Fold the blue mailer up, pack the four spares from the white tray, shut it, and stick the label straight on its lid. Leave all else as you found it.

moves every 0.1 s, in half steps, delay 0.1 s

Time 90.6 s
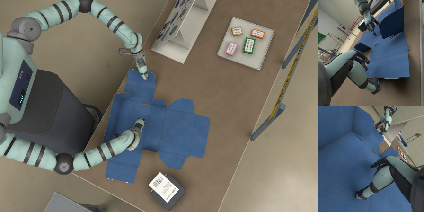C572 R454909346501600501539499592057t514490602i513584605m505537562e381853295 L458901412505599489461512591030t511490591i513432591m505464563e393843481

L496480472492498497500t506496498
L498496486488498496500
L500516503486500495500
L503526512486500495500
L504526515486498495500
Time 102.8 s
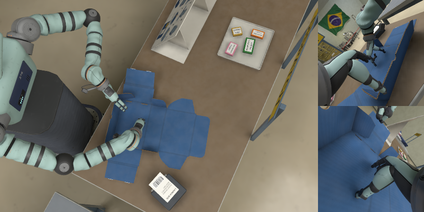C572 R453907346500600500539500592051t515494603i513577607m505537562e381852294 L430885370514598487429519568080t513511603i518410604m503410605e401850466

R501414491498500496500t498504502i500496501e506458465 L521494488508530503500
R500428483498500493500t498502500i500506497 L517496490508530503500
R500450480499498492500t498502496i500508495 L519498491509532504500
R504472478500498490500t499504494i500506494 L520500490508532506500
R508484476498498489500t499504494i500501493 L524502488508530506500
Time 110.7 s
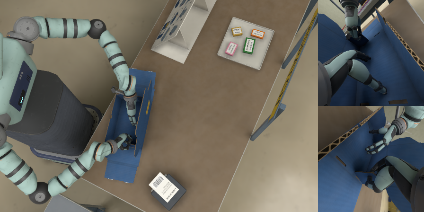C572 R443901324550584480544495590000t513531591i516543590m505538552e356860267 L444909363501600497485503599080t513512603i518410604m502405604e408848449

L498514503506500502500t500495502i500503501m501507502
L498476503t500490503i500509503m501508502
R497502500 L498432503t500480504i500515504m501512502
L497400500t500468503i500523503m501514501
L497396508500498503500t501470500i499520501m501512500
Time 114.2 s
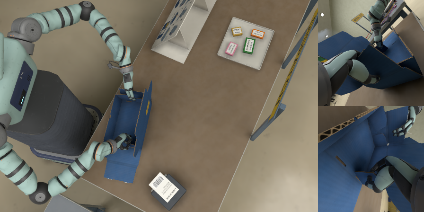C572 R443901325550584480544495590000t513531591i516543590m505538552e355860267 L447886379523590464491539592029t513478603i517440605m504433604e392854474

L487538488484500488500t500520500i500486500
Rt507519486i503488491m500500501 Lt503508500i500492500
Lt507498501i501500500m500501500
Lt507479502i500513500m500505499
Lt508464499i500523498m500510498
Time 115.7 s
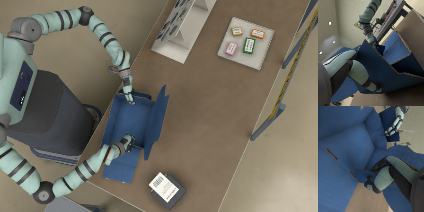C572 R447897322537592486536500593000t514528591i516544590m505539551e364850266 L446889377527587458492545589061t505505603i517432606m504431605e390858473

R499476494500494500500t501497500i499505502m500498507 Lt509470500i500511498m500505499
R501466496501494498500t501493500i499508501m500498508 Lt509465499i500513498m500507499
R500460497501496498500t500497500i499505501m500500505 Lt506472499i500508499m500504499
R497460498502496501500t499494499i499509500m500500505 Lt505480500i500498500m500499500
R496460499502498501500t499498499i499504500 Lt505486501i500492501m500497501
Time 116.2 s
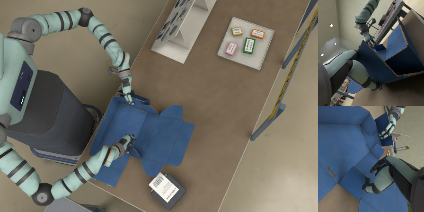C572 R447889321538592488531500595013t514520591i514555591m505537559e364845264 L446890377528586456494547588048t506499604i517442604m504435604e389860473

R482476507506510502500t499494500i499507500 Lt505490501i500492501m500496501
R467494515512524504500t500498500i500503500 L496502499t504492501i500495501m500497501
R459500519514530505500t499494500i499508500 Lt504494501i500497500
R457498521515530506500t498495500 Lt504491501i500501500m500501500
R459500522516530505500t499496500 Lt504486501i500504500m500503499
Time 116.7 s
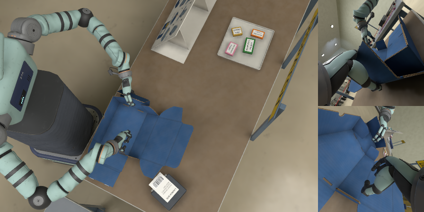C572 R440886325533594490547493588024t513514590i513564591m505537562e360846261 L446890376528585456495548588058t506501604i518431605m504430605e388861473

R459502522516530505500t500498500 Lt504481500i500509499m500504499
R457500521515530506500 Lt504482501i500506500
R459500519515530506500 Lt504485501i500502500m500501500
R460500521515530506500 Lt504489501i500497501m500498501
R459500522515530506500 Lt503492501i500496500
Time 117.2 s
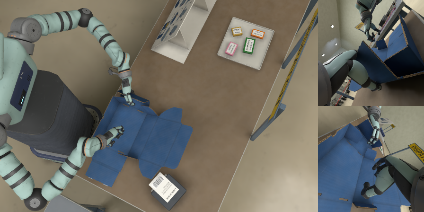C572 R429886331526596496571484569028t513511590i513567591m505537562e353854261 L446890376528585456495548588053t505500604i518436605m504433604e388861473

R457502521514530505500 Lt504494501i500496500m500497500
R459500519514530505500 Lt505495501i500497500
R459500519515530506500 Lt504493501i500499500m500501500
R460502521516530505500 Lt504488501i500505500m500503500
R472512522512526504500 Lt504482501i500510500m500505500
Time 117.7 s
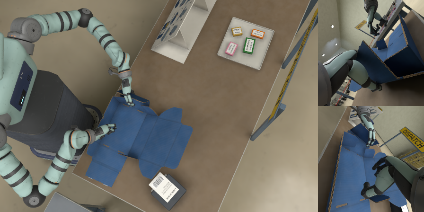C572 R418887337521598503588480543028t513511590i513567591m505537562e346865266 L446890376528585455495548588058t506501603i518431605m504430605e388861473

R486526522509520504500 Lt504479500i499511499m500505499
R506540519 Lt504482501i500504500m500502500
R524544515 Lt504487501i500497500m500499500
R534524505500500500500 Lt504491501i500494501m500497501
R535500496 Lt504493501i500495500
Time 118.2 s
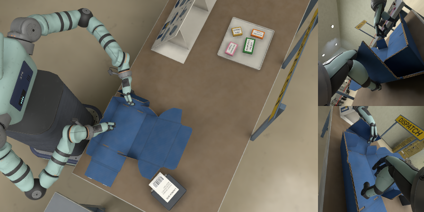C572 R419896342519598506593480531028t513511590i513567591m505537562e346872273 L446890376528585455495548588053t505500604i518436605m504432605e388861473

R530492492 Lt505495501i500497500m500498500
R522492494
R503490500 Lt504491501i500502500m500501500
R483484503 Lt504486501i500507500m500504500
R480458503 Lt504481500i499510499m500505499
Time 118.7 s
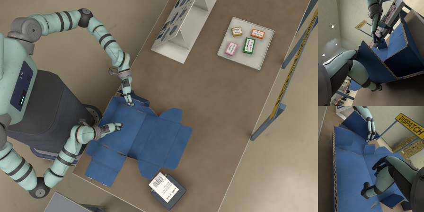C572 R424895341519598507593480531028t513511590i513567591m505537562e349870273 L446890376528585455495548588057t506501604i518432605m504430605e388861473

R488436499498498499500t500502500i500497500 Lt504482501i499506500
R504454491495488496500 Lt504487501i499500500m500499500
R520482483489474495500t501508499i501492498m500500498 Lt503491501i500495501
R527496477486468495500t501504500i500496500m500500501 Lt504493501i500495500m500497501
R526498474486468495500t501503500i501495500m500500501 Lt505495501i501496500m500498501
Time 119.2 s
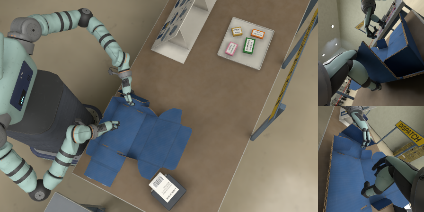C572 R426885339521598503587479544021t513516590i514562591m506537561e353862268 L446890376528585455495548588055t505500604i517434606m504431605e388861473

R525498476488470493500i500497501 Lt505495501
R525496476488468493500t500501500 Lt504492501i500501500m500501500
R525496476488468493500t500502500 Lt504487501i500507500m500503499
R525498476488468493500t500501500i500498500 Lt504483501i499509499m500505499
R525498476485468494500t500507498i501493497m500500498 Lt503484501i500506500
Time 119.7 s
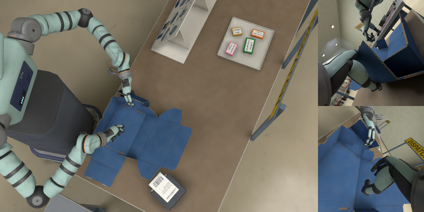C572 R433885332527596498569482571017t514518590i514558591m505537563e357852262 L446890376528585455495548588055t506500604i518434605m504431605e388861473

R525496476485470494500t500501500i500499500m499500500 Lt503487501i499500500m500500501
R525496476486470495500t501506499i501495499m500500498 Lt503491501i500496501m500498501
R526496474488468493500t500499501i499504502m500500501 Lt504493501i500495500m500497500
R525498476488468493500 Lt505495501i500496500
R525498476485468494500t500498501
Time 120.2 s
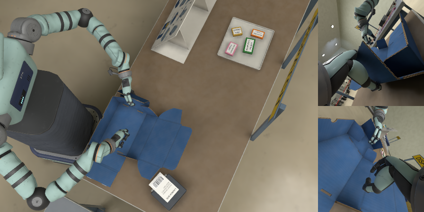C572 R441885325533594495543490589011t514523590i515555591m505537562e361844261 L446890376528585455495548588056t505500604i518432605m504430605e388861473

R525496476485468494500 Lt504491501i500503500m500501500
R524496478488470493500 Lt504486501i500508500m500504500
R514498488494482495500 Lt504480500i500511499m500506499
R502498497497494498500 Lt504482500i500506499m500504499
Lt503486501i499500500m500499500
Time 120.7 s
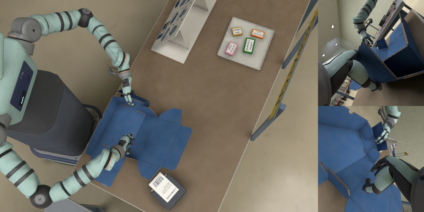C572 R447885320539592494521497598014t514521591i514558592m505537562e365842263 L446890376528585455495548588051t505499604i518438605m504433604e388861473

Lt503490501i500495501m500497501
R495496496500502500500 Lt504494501i500494501m500496501
R478498476502514497500 Lt505495501i500495500
R459500458505528494500 Lt506496501
R453510453506530492500 Lt504494501m500501500
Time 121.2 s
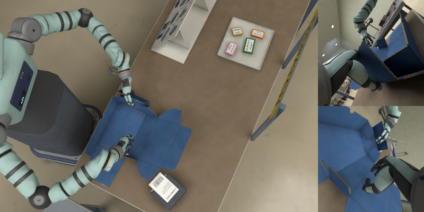C572 R444886316540591492528497596014t514521591i514558592m505537562e358842258 L446891376528585455495548588058t506500604i518431605m504429605e388861473

R458518459508526493500 Lt504490501i500505500m500503500
R475512477504516495500 Lt503484501i500510500m500505500
R490502493 Lt503481500i500511499m500505499
Lt504484501i500504500m500502500
Lt504489501i500497500m500499500
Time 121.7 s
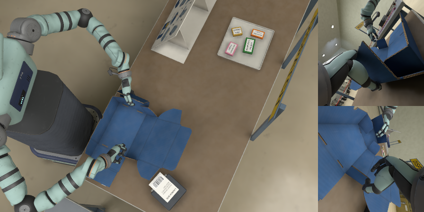C572 R437888309542590488543492590014t514521591i514558592m505537562e349843253 L445890376528585455495548588051t505499604i518438605m504433605e388861473

R500498500 Lt503492501i500494501m500497501
R500500500t500501500i500499500 Lt504495501i500494500m500497500
R506512499499504502500t501503499i501496499m500500499 Lt505496501i500496500
R511524498499506502500t500502500i500497500m499500500 Li500499500
R514530498499506502500t500504499i500496499m500500499 Lt504491501i500504500m500502500
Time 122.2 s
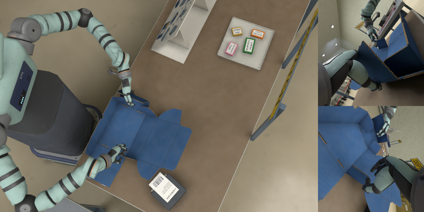C572 R438891309541590487545493589011t514523590i514556592m505537562e351845255 L445890376528585455495548588058t506501604i518430605m504429605e388861473

R512528497497506500500t501509497i502492496m500500498 Lt503485501i499509500m500504500
R506514499t500499500i500498500m500500501 Lt503478500i499512499m500506499
R500502500t500498501i500502501m500500501 Lt503481500i500506499
Rm500500502 Lt503486501i500499500m500499500
Rt500500501i500500501 Lt503490501i500494501m500497501
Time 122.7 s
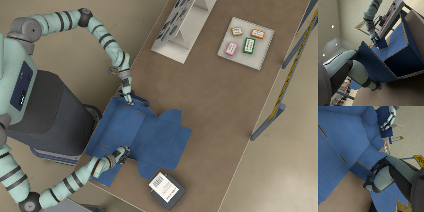C572 R441896309540590485547494588008t514525590i515553591m505537562e352848257 L445890376528585456495548588049t505498604i518439605m504434604e388861473

Rt500501499i500497499 Lt503493501i500494501m500496501
Rt501506497i501493497m500500498 Lt504495501i500496500
Rt500502499i500498499m500500499 Lt505495501i500498500
Rt501505499i501496499m500500498 Lt504492501i500503500m500502500
Rt501509497i501493497m500500497 Lt503486501i500508500m500504500
